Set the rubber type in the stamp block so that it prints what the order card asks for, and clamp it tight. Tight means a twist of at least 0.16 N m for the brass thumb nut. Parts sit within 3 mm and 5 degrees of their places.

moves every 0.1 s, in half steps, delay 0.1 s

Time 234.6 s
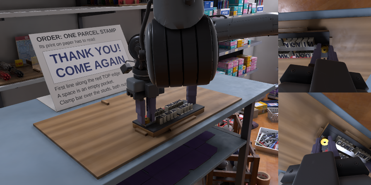C520 R543584454500600500492500400022e621516443 L503584418500600500413500451021e515517339

R498500500500600500500 L500500500500600500500
R498500498500616500500 L500500498500616500500
R500500498500616500500 L500500500500618500500
R498500498500616500500 L500500500500618500500
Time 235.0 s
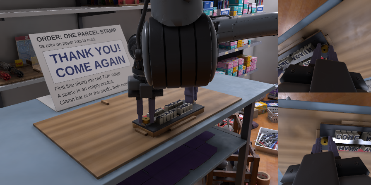C520 R543584454500600500437500422022e624515439 L503584418500600500400500509021e513517335

R498500498500618500500 L500500500500616500500
R498500498500618500500 L500500500500616500500
R498500498500618500500 L500500500500616500500
R498500498500618500500 L500500500500616500500
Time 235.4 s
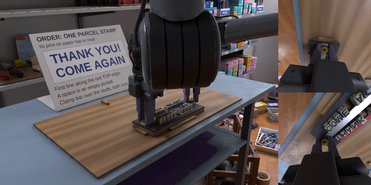C520 R543584454500600500400500501022e628514437 L503584418500600500445500584021e513515331

R498500498500616500500 L500500500500616500500
R498500498500616500500 L500500500500616500500
R498500500500618500500 L500502500500616500500
R496500499500618500500 L500502500500616500500
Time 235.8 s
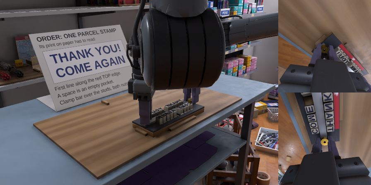C520 R543584454500600500438500578022e630513437 L503584418500600500531500595021e513515329

R496500499500618500500 L500502500500616500500
R498500500500618500500 L500502500500616500500
R498500498500616500500 L500502500500616500500
R498500500500616500500 L500502500500616500500
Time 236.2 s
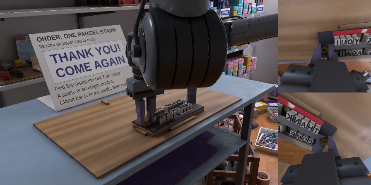C520 R543584454500600500523500597022e630513436 L503584418500600500594500534021e513515329

R498500500500618500500e476508499 L500502500500616500500
R498500500500618500500 L500502500500616500500e493508525
R498500500500618500500 L500502500500614500500
R498500500500618500500 L500502500500614500500
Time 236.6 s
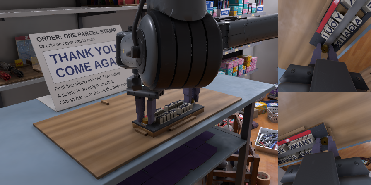C520 R543584454500600500591500542022e625515436 L503584417500600500585500448021e512516332

R498500500500618500500 L500502500500616500500
R498500500500616500500e475506491 L500502502500616500500
R498500500500616500500e489502496 L500502502500616500500e489502514
R498502500500616500500e496500499 L500502502500616500500e496500499
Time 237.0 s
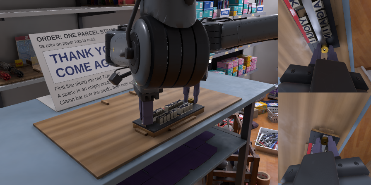C520 R543584454500600500590500456022e620516434 L503584417500600500513500401021e509517338

R500502500500616500500e498500500 L500502500500616500500e496500499
R500502500500616500500e500500500 L500502500500616500500e496500499
R500502498500618500500e498500498 L500502500500616500500e496500497
R500502498500618500500e498500498 L500502500500616500500e496500499
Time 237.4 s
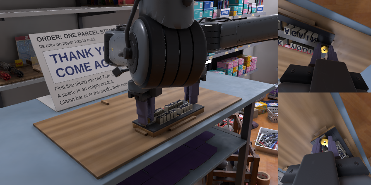C520 R543584454500600500521500402022e619516434 L503584418500600500430500428021e509517338

R500502498500608500510e498500498 L500502500500608500510e494500499
R500502498500566500507 L500502500500566500507
R500502498500522500500 L500502500500522500500
hold
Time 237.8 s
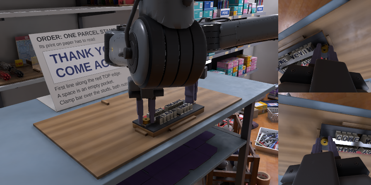C520 R543584454500600500450500414022e619516434 L503584418500600500400500493021e509517339

R500500500500490500500 L500500500500490500500
R500498502500450500500 L500498502500448500500
R500498500500406500500 L500498502500406500500
R502500500500386500500 L502500498500388500500
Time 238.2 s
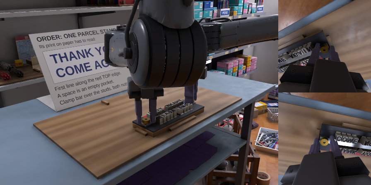C520 R542584454500600500463500407032e620516434 L503584418500600500402500478028e510517338

R500498500500382500500 L500500500500382500500
R498498498500384502500 L498500500500384502500
R500500500498384502500 L500500500500384502500
R500500500498386500500 L500500498502384500500
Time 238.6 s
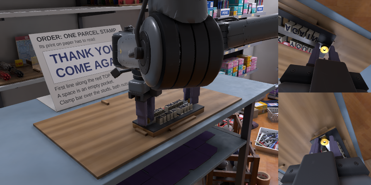C520 R543584454500600501550500413029e626515437 L503584418500600499455500411028e513516333

R498500500500386500500 L500500500502384500500
R500500500500384502500 L500500502500384502500
R500500500500384502500 L500500500500384500500
R500500500500384500500 L500498500500384500500
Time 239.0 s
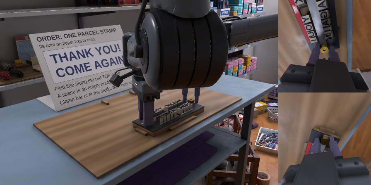C520 R543584454500600500599500484029e629513437 L503584418500600500542500409028e513515329

R500500500500384500500 L500498500500384500500
R500500502500384500500 L498500502500384500500
R500500498500384500500 L500502500500386500500
R500500500500384500500 L500500500498384500500
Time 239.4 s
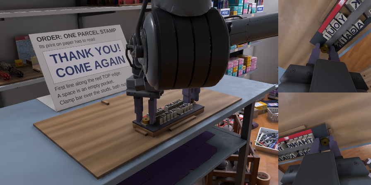C520 R542584454500600500574500568029e630513437 L503584418500600500597500477028e514514329

R498500500500384500500 L500500500498384500500
R498500500500384500500 L500500502500384502500
R500500500500384498500 L500500500500384502500e496506520
R500500500500386498500e475510505 L500500500500384500500
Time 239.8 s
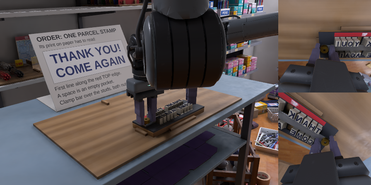C520 R542584453499600500493500600029e629513438 L503584418500600500579500562028e513515330

R502500502498384500500 L500500500500384500500
R500500500498384500500 L498500500500384500500
R499500496500384500500 L500500500498384500500
R500500500500384500500 L500500500498386500500
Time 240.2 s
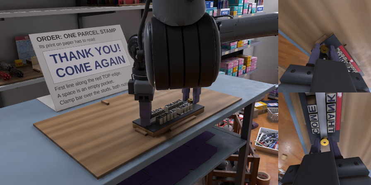C520 R542584453500600500418500557029e624516440 L503584417500600501501499600028e515517336

R501500504500386498500e486502510 L500500502500386500500e504500511
R500502500500386498500e496500501 L500502498500384500500e500498498
R501502494500384500500e500498498 L499502496498384500500e498500500
R500500500500384500500e503498496 L500500500500384500500e496500499
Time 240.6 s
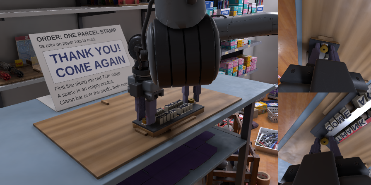C520 R543584454500600500404500471029e621516443 L503584418500600500423500563028e515517339

R500500502500384500500e500498500 L500500502500384502500e498498500
R500500500500382500500e500500500 L500500498500384500500e500500500
R500500500500392500472e502500498 L498500500500392500472e502500502
R500500500500434500500 L500500500500432500500
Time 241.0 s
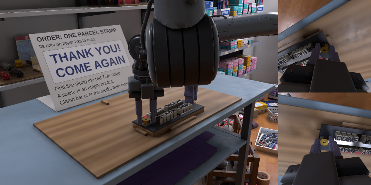C520 R542584454500600500463500407029e621516443 L503584417500600500402500480028e515517339

R500500500500476500500 L500500500500476500500
hold
L500500500
hold
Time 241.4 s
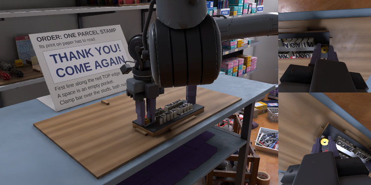C520 R542584454500600500492500400022e621516444 L503584417500600500413500451022e516517340

hold
hold
R500500498500548500500 L500500500500548500500
R500500498500596500500 L500500500500596500500
R500500498500610500500 L500500500500610500500
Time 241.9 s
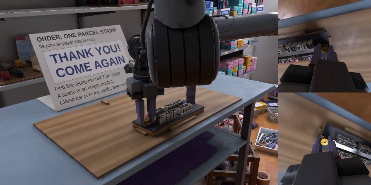C520 R542584454500600500467500405022e622516442 L503584418500600500403500475021e515517338

R500500498500612500500 L502500500500610500500
R500500498500612500500 L502500500500610500500
R498500498500612500500 L502500500500610500500
R498500498500612500500 L502500500500612500500
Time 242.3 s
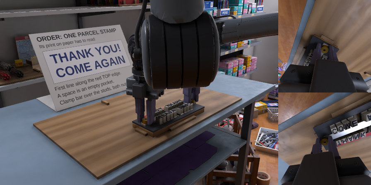C520 R543584454500600500407500462022e627514439 L503584418500600500417500556021e513516333

R498500498500614500500 L502500500500612500500
R498500498500612500500 L502500500500610500500
R496500497500612502500 L502500500500610498500
R496500497500612502500 L502500500500610498500
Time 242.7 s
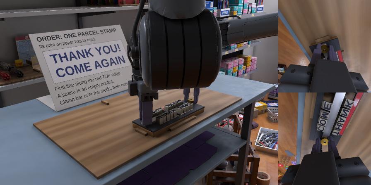C520 R543584454501600500411500545022e629513437 L503584418500600500489500599021e512515330

R496500497500612502500 L502500500500610500500
R496500497500612502500 L502500500500610500500
R496500499500614502500 L500500500500610500500
R496500499500612500500 L500500500500610500500
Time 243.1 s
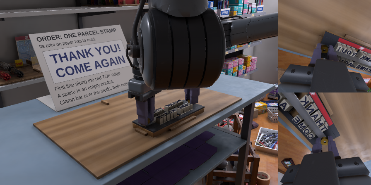C520 R543584454500600500476500597022e630513437 L503584418500600500568500574021e512515329

R496500499500612500500 L500500500500610500500
R496500499502614502500 L500500500500612500500
R496500499502614502500 L500500500500612500500
R496500499500612500500e474508495 L500500500500610500500e496508522
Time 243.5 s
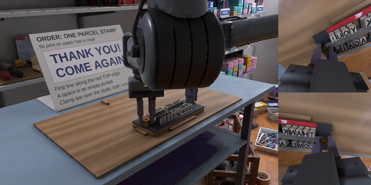C520 R543584454500600500558500582022e629513436 L503584417500600500600500497021e512515329

R498500500500612500500 L498500500500610500500
R498500500500612500500 L498500502500610500500
R498500500500604500500 L500500500500602500500
R498500502500564500500 L498500500500564500500
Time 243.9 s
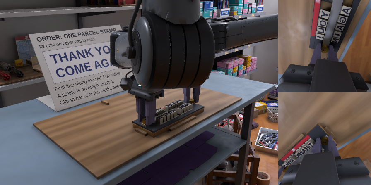C520 R543584453500600500599500511022e624515436 L503584417500600500564500423021e510516334

R498500502500522500500
R500500500 L500500500500502500500
hold
L500500500500506500500
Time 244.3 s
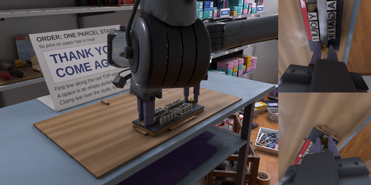C520 R543584453500600500600500491022e622516435 L503584417500600500548500412021e510517336

L500500500500536500500
L500500500500568500500
L500500500500582500500e491504515
L500500500500586500500e497502507
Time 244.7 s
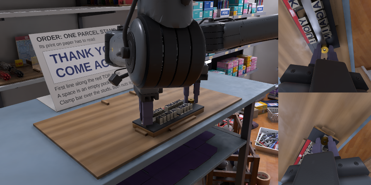C520 R543584453500600500600500492022e622516435 L503584417500600500515500401021e508517337

L500500500500588500500e500500500
L500500500500492500500e500500500
hold
hold
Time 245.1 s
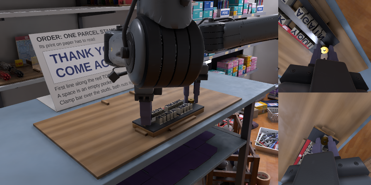C520 R543584453500600500600500492022e622516435 L503584417500600500493500400022e508517338

hold
hold
R500500500500536500500
R500500500500574500500
R500500500500586500500e485504493
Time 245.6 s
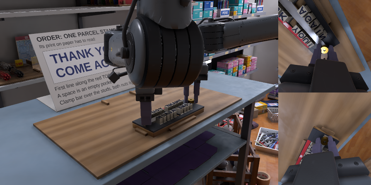C520 R543584453500600500598500481022e621516435 L503584417501600500494500400021e508517338

R500500500500586500500e496500497
R500500500500500500500e500500500 L500500500500500500500
hold
hold
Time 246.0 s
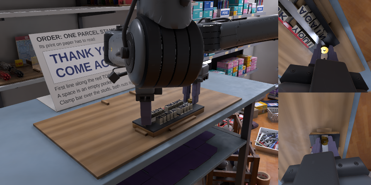C520 R543584453500600500583500444022e619516434 L503584417501600500494500400021e508517338

hold
hold
R500500500500504500500 L500500500500506500500
R500500500500538500500e500500500 L500500500500538500500e500500500
R500500500500574500500e500500498 L500500500500574502500e500500500
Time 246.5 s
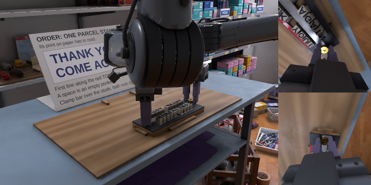C520 R543584453500600500586500449022e619516434 L503584417500600500492500400021e508517339

R500500500500590500500e500500498 L500500500500590502500e498500500
R498500502500594500500e500500498 L498500500500592500500e498500500
R498500502500592500500e498500498 L498500500500590500500e500500498
R500500502500584500500e498500498 L500500500500584500500e500500498
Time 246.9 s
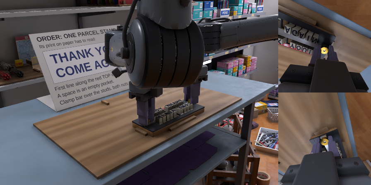C520 R543584453500600500540500408022e619516434 L503584417500600500436500423022e508517339

R500500502500554500500 L500500500500554500500
hold
hold
R500500500500502500510 L500500502500500500510
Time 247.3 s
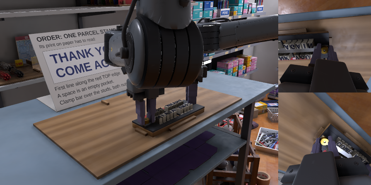C520 R543584453500600499501499400022e619516433 L503584417500600500411500454021e508517339

R500500500500502500506 L500500502500500500507
hold
hold
hold
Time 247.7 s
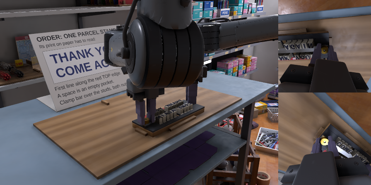C520 R543584453500600500500500400022e619516433 L503584417500600500411500454024e508518339

hold
R500498500 L500498500
R498486500e513500537 L500486500e533500496
R500474502502496500500e522498565 L502474500500496500500e562498498
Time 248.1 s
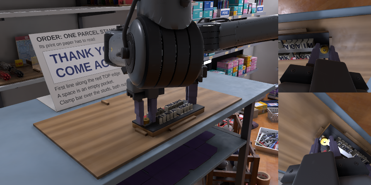C520 R543584453500600499500499400028e619517434 L503584418500600500411500454028e508518339

R507468505502476500500e525494572 L502468498500476500500
R507464505500450500500 L495466495500452500500
R508464510498426500500 L488464488500426500500
R515464517498408500500 L483464482500408500500
